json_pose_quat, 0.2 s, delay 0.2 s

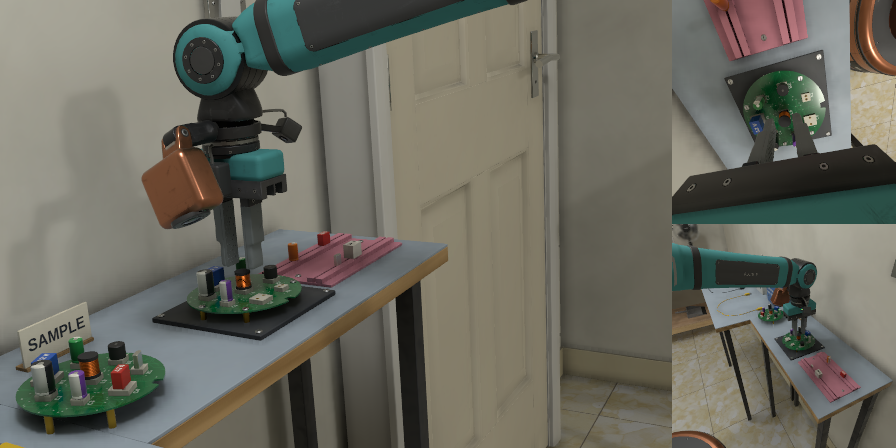R 691 69 63, 0 2 -100, -99 11 0, 24. Camera 151 875 342, 44 -86 -25, -89 -44 -7
{"arm": {"position": [0.691, 0.069, 0.063], "rotation": [0.005, -0.666, 0.746, 0.007], "gripper": 0.024}}

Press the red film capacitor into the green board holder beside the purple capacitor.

{"arm": {"position": [0.689, 0.005, 0.083], "rotation": [0.095, -0.477, 0.872, 0.051]}}
